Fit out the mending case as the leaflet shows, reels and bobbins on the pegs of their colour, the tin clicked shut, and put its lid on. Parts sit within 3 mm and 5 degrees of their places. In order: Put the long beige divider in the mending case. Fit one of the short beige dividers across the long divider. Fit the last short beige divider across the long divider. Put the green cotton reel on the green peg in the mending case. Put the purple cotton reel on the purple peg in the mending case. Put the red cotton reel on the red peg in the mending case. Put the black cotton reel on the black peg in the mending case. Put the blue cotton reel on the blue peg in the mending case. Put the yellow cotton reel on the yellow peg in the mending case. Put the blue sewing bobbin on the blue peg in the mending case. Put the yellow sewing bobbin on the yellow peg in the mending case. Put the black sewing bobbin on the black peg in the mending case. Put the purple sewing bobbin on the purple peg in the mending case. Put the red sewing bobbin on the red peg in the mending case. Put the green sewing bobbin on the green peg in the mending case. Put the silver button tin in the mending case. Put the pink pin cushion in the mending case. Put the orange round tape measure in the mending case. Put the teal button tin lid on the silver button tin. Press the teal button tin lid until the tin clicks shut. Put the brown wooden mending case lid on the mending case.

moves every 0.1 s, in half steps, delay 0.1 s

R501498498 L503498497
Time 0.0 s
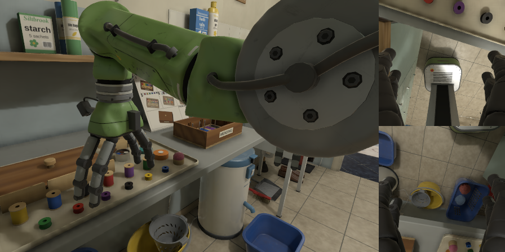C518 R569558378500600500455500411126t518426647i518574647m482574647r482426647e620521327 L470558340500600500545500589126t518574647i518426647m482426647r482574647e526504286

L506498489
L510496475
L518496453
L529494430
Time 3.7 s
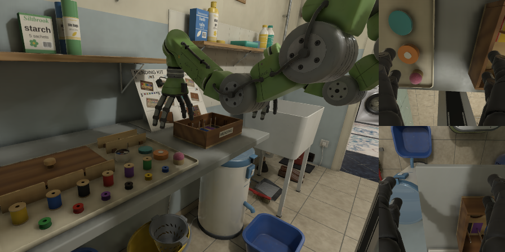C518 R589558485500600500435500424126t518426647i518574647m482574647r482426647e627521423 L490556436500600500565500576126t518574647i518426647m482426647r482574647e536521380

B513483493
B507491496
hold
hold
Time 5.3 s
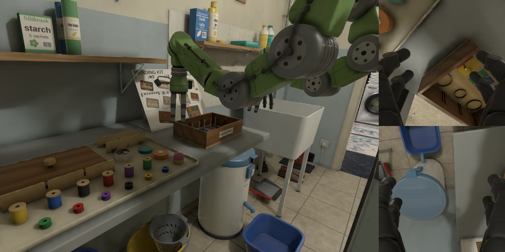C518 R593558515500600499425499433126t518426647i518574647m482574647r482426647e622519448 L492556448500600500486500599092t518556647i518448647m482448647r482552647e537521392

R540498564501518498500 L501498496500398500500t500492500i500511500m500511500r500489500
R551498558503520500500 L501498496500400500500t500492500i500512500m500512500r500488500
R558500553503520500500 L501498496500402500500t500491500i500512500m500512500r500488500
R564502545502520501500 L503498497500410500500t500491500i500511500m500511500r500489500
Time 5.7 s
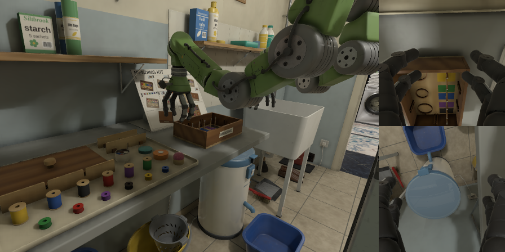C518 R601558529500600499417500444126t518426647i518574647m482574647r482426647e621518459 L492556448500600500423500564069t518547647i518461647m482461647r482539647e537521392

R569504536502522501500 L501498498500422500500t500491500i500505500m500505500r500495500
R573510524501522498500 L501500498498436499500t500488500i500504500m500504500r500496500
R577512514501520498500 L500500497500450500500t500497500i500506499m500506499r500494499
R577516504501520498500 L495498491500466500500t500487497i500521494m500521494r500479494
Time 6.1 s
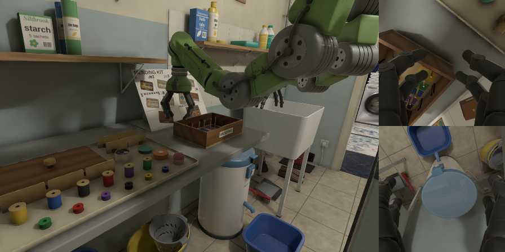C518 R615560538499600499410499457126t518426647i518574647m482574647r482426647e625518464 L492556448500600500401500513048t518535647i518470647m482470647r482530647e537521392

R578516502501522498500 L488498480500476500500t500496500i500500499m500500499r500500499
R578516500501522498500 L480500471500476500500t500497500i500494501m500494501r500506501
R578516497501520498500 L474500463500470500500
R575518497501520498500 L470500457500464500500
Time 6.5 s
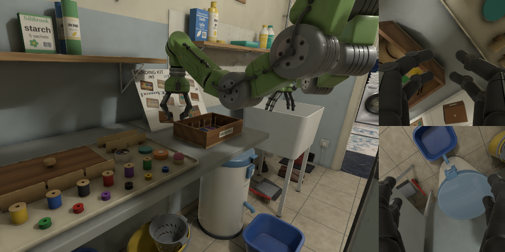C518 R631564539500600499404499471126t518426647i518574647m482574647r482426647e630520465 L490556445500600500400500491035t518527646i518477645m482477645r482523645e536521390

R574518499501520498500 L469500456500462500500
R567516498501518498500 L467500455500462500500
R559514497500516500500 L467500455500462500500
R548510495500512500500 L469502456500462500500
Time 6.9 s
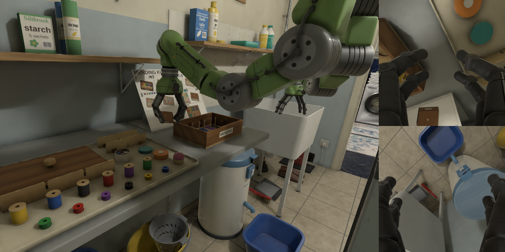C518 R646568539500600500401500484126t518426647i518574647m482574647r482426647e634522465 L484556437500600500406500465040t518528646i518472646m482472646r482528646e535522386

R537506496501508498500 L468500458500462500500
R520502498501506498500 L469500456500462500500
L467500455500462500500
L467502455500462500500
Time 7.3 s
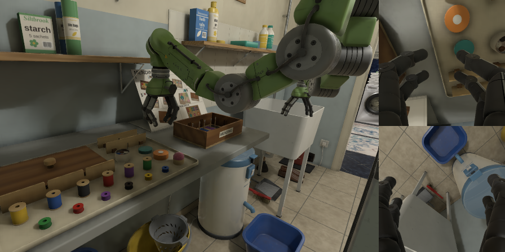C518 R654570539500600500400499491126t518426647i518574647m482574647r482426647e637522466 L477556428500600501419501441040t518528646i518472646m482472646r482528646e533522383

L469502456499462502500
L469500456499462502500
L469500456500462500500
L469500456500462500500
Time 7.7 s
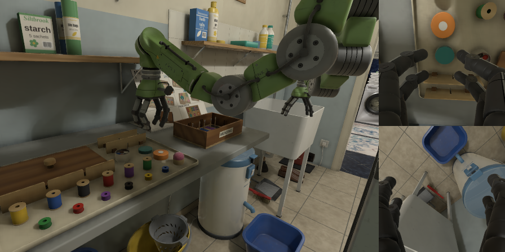C518 R654570540500600500400500492126t518426647i518574647m482574647r482426647e637522466 L471557420500600501439500421040t518528646i518472646m482472646r482528646e531523380

L469500456500462500500
L469500456500462500500
L469500456500462500500
L469500456499462502500
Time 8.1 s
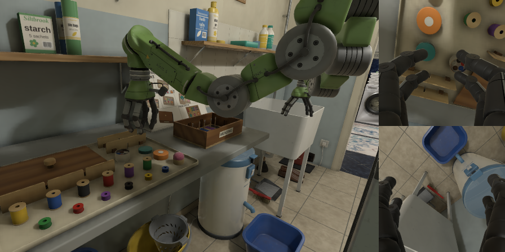C518 R654570539500600500400500492126t518426647i518574647m482574647r482426647e637522466 L464557411500600501463501407040t518528646i518472646m482472646r482528646e527523377

L469500456499462502500
L469500456500462500500
L469500456500462500500
L469500456500460500500
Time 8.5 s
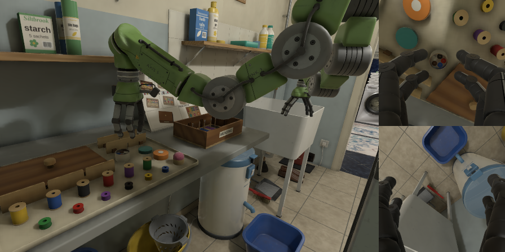C518 R654570539500600500400500492126t518426647i518574647m482574647r482426647e637522466 L457558402500600501489501401040t518528646i518472646m482472646r482528646e524523374

L469500456499462502500
L469500456499462502500
L469500456500462500500
L469500456500462500500
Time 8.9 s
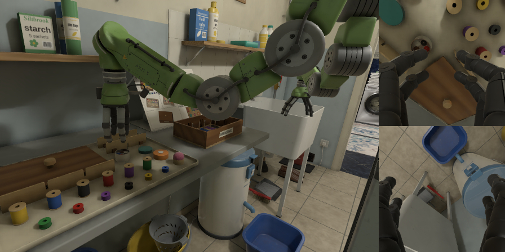C518 R654570539500600500400500492126t518426647i518574647m482574647r482426647e637522466 L451558394500600500517500401040t518528646i518472646m482472646r482528646e519523372

L470500457500462500500
L470500457499462502500
L469500456499462502500
L469500456500462500500
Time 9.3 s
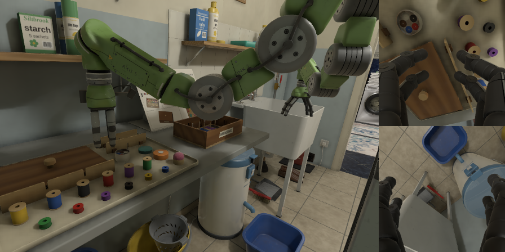C518 R654570539500600500400500492126t518426647i518574647m482574647r482426647e637522466 L444558385500600500544500410040t518528646i518472646m482472646r482528646e515522369

L466504454502462501500
L462516448502464501500
L461528444499466502500
L465532451499476502500
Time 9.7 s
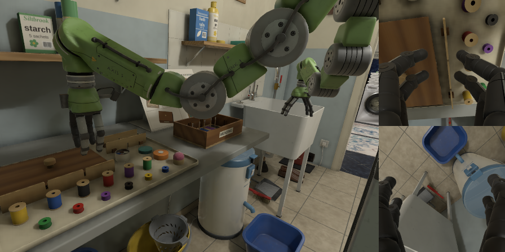C518 R654570539500600500400500492126t518426647i518574647m482574647r482426647e637522466 L437560375500600501566500425040t518528646i518472646m482472646r482528646e510521365

L475532464
L488520483
L498506493500500503500
L503498500
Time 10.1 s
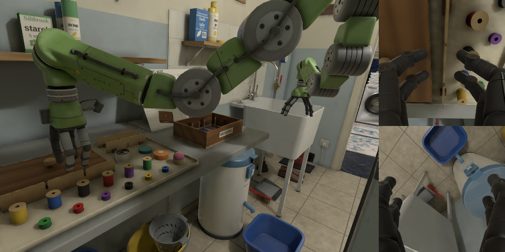C518 R654569539500600500400500492126t518426647i518574647m482574647r482426647e637522466 L431566368500600500574500432040t518528646i518472646m482472646r482528646e507519362

L503498500500500500500
hold
hold
hold
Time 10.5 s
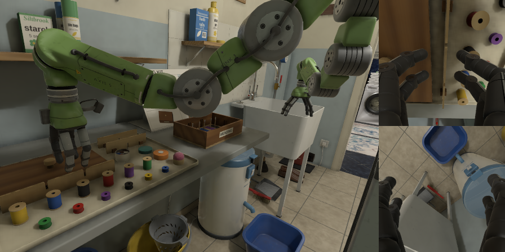C518 R654570539500600500400500492126t518426647i518574647m482574647r482426647e637522466 L431566368500600500574500433040t518528646i518472646m482472646r482528646e507519362

hold
R503498497 L504498498
hold
L503498497
hold
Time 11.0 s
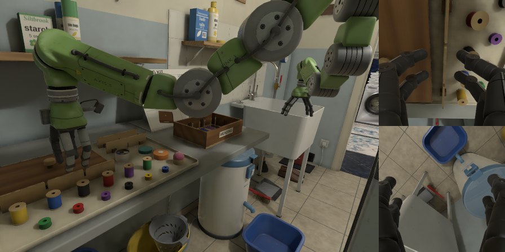C518 R654569539500600500400500492126t518426647i518574647m482574647r482426647e637522466 L431566368500600500574500433040t518528646i518472646m482472646r482528646e507519362

hold
hold
L499514489t500495500i500505500m500505500r500495500
L498532480t500489500i500511500m500511500r500489500
L500542482t500496499i500506499m500506499r500494499
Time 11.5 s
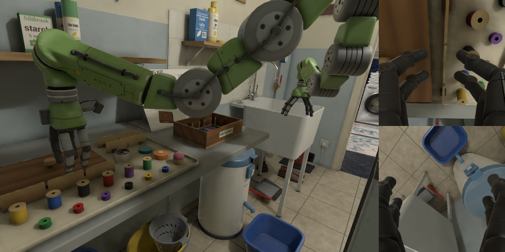C518 R654569539500600500400500492126t518426647i518574647m482574647r482426647e637522466 L431567367500600500574500433038t518527646i518473646m482473646r482527646e507519362

L500540490t500486495i500521493m500521493r500479493
L501526498t500497500i500503500m500503500r500497500
Lt500495499i500508498m500508498r500492498
Lt500486494i500520491m500520491r500480491
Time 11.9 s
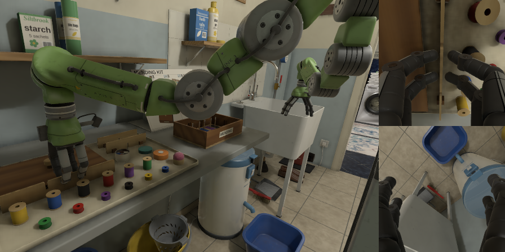C518 R654569539500600500400500492126t518426647i518574647m482574647r482426647e637522466 L431575365500600500574500433009t518514644i518489643m482489643r482511643e507520361

Lt500500501i500500501m500500501r500500501
Lt500505503i500492504m500492504r500508504
Lt500504502i500498502m500498502r500500501
Lt500494498i500510497m500510497r500490497
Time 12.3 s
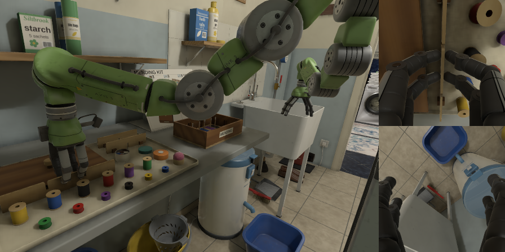C518 R654569539500600500400500492126t518426647i518574647m482574647r482426647e637522466 L431575365500600500574500433007t518513645i518489645m482489645r482511645e508520361

Lt500488495i500518492m500518492r500482492
Lt500499502i500499502m500499502r500504502
Lt500504502i500498501m500498501r500501501
Lt500499500i500506498m500506498r500493498
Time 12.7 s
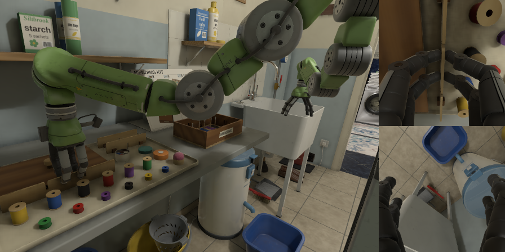C518 R654569539500600500400500492126t518426647i518574647m482574647r482426647e637522466 L431575365500600500574500433002t518510645i518492645m482492645r482510645e508520361

Lt500492495i500514493m500514493r500485493
Lt500490495i500515492m500515492r500484492
Li500514493m500514493r500484492
L501496498t500493497i500513494
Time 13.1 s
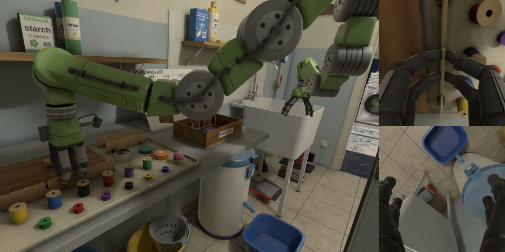C518 R654569539500600500400500492126t518426647i518574647m482574647r482426647e637522466 L431575365500600500574500433000t518509644i518494644m482494644r482509645e508520361

L501480498m500513494
L501462498
L501436498
L506416502
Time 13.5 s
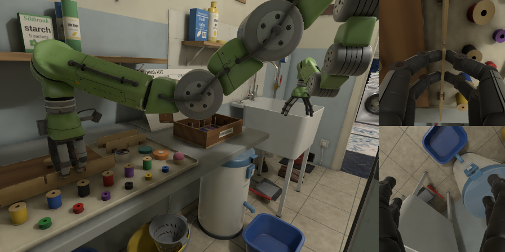C518 R654569539500600500400500492126t518426647i518574647m482574647r482426647e637522466 L431570365500600500574500433000t518509644i518494644m482494644r482509645e507520361

L523412522
L544424547498500499500
L564456571
L575482585
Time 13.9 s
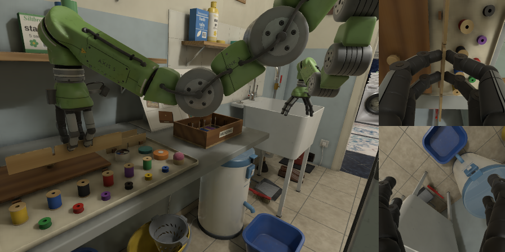C518 R654569539500600500400500492126t518426647i518574647m482574647r482426647e637522466 L436554371499600500574501433000t518509644i518494644m482494644r482509645e508519363

L584498590498500499500
L584498590
L582500589
Re499502502 L581500590e558492524
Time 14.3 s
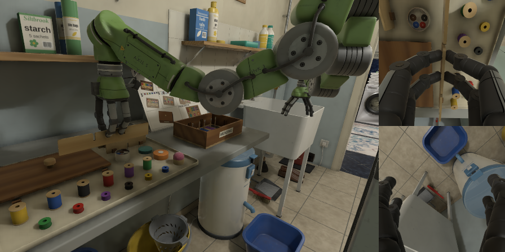C518 R654570539500600500400500492126t518426647i518574647m482574647r482426647e637522466 L453553390498600499574500433000t518509644i518494644m482494644r482509645e521519370

L581502590500500500500
L581500590
L581502587
L581500587
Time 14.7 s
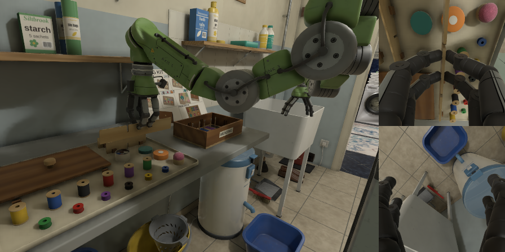C518 R654570539500600500400500492126t518426647i518574647m482574647r482426647e637522466 L469553409498600498574501433000t518509644i518494644m482494644r482509645e532519375

L581500587
R501498496 L581500587500500500500
L581498587
L581500587
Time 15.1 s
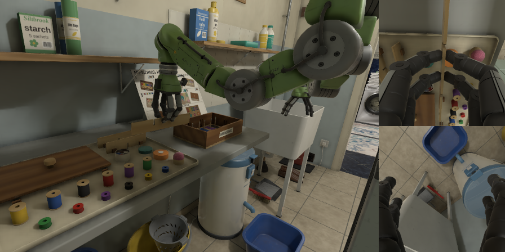C518 R654570539500600500400500492126t518426647i518574647m482574647r482426647e637522466 L485553428497600498574500433000t518509644i518494644m482494644r482509645e539519379

L581500587
L579500586500500500500
L579498586
L579498586
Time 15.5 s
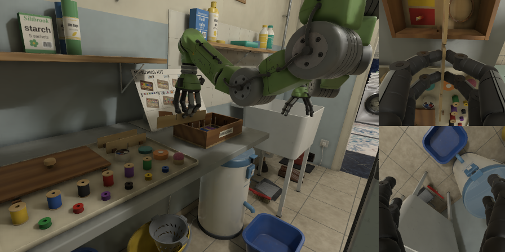C518 R654570539500600500400500492126t518426647i518574647m482574647r482426647e637522466 L502553446497600497574500433000t518509644i518494644m482494644r482509645e543518387

L579498586
L579498586
L578496585502500501500
L572498580
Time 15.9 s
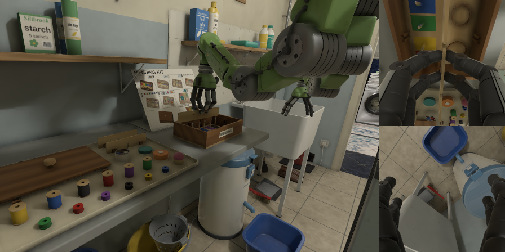C518 R654570539500600500400500492126t518426647i518574647m482574647r482426647e637522466 L518553465497600496574500433000t518509644i518494644m482494644r482509645e546517398

L554508560
L533518535
L514514511
L503504500
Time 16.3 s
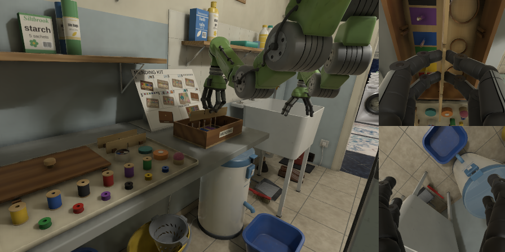C518 R654570539500600500400500492126t518426647i518574647m482574647r482426647e637522465 L528556477496600496574500433000t518509644i518494644m482494644r482509645e549517408

hold
hold
hold
hold
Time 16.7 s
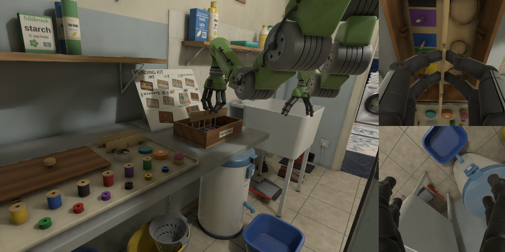C518 R654570539500600500400500492126t518426647i518574647m482574647r482426647e637522465 L528556476496600497574501433000t518509644i518494644m482494644r482509645e550518408

hold
L498496496
Li500512494m500514493
hold
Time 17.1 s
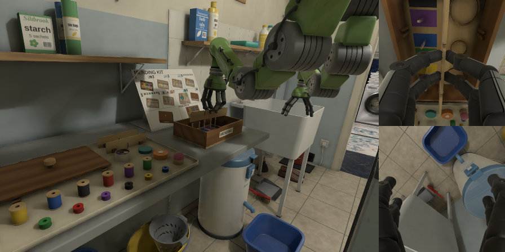C518 R654570539500600500400500492126t518426647i518574647m482574647r482426647e637522466 L528556477496600497574501433000t518509644i518494644m482494644r482509645e549518408

hold
hold
L500498500498498499500
L498498499500496497500
L498498499
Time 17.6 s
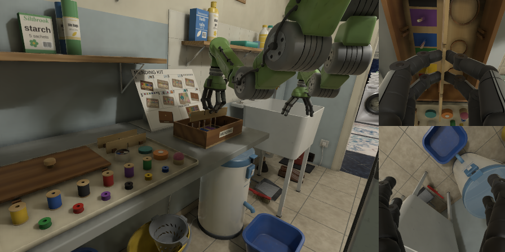C518 R654570539500600500400500492126t518426647i518574647m482574647r482426647e637522466 L528556477496600496574500433000t518509644i518494644m482494644r482509645e549518408

hold
L500502497
L501506496
L501510496
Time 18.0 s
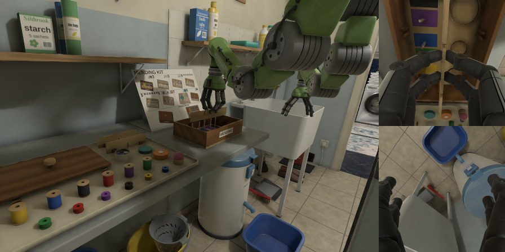C518 R654570539500600500400500492126t518426647i518574647m482574647r482426647e637522465 L527556477497600497575500434000t518509644i518494644m482494644r482509645e549518408

L500510497
L501506498
L501504498
L501502498
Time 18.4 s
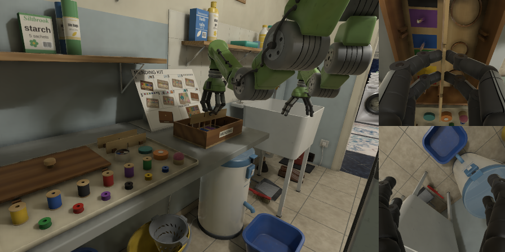C518 R654570539500600500400500492126t518426647i518574647m482574647r482426647e637522466 L528559477498600496575500434000t518509644i518494644m482494644r482509645e549519408

L501502498501500498500
L501502498504500498500
L501504496505500497500
L501508496505500497500
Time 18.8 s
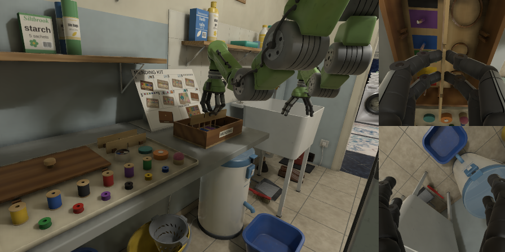C518 R654570539500600500400500492126t518426647i518574647m482574647r482426647e637522466 L527559477498600498575500434000t518509644i518494644m482494644r482508645e549519407

L500512497504500495500
L500516497
L503520497
L501522498
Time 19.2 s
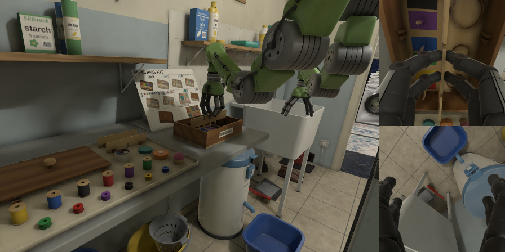C518 R654570539500600500400500492126t518426647i518574647m482574647r482426647e637522466 L527562477501600500575499434000t518509644i518494644m482494644r482509645e548521406

L501524498
L501532498
L503540497
L503544497
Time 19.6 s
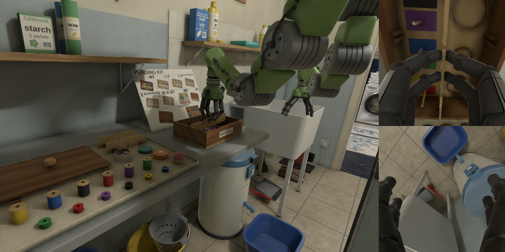C518 R654569539500600500400500492126t518426647i518574647m482574647r482426647e637522466 L527567477501600500575500434000t518510644i518495644m482494644r482509644e549523405

L501540496
L499526494
hold
hold
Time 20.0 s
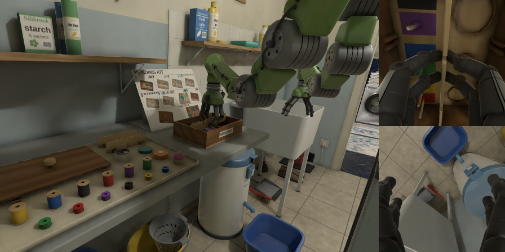C518 R654570539500600500400500492126t518426647i518574647m482574647r482426647e637522466 L528572477501600500575500434000t518510644i518495643m482494644r482509644e549524404

Re500508503 L499496494e499510502
L499480494
L498460496
L498450496
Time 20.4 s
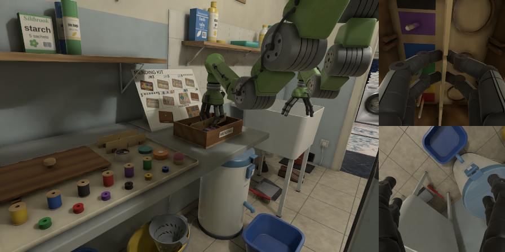C518 R654570539500600500400500492126t518426647i518574647m482574647r482426647e637524466 L528571477501600500575499434000t518510645i518495644m482494644r482509645e549525405

L501456496497500503500
L503470497493500505500
L503482500491500508500
L503492503490500510500
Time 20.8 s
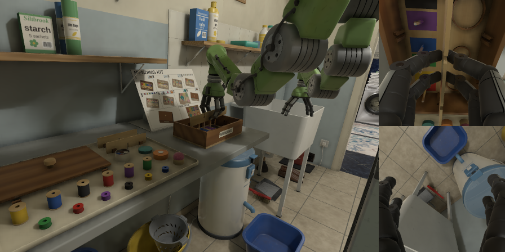C518 R654569539500600500400500492126t518426647i518574647m482574647r482426647e637523466 L528563477499600499575500434000t518510645i518495644m482494644r482509645e549522407

L502498501492500506500
hold
hold
hold
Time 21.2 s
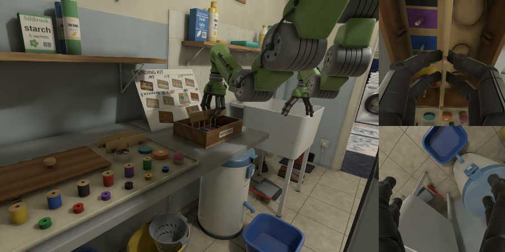C518 R654570539500600500400500492126t518426647i518574647m482574647r482426647e637523466 L528562478495600493575500434000t518510645i518495644m482494644r482509645e550520409

hold
L501496496500500503500
hold
L503498497499500502500
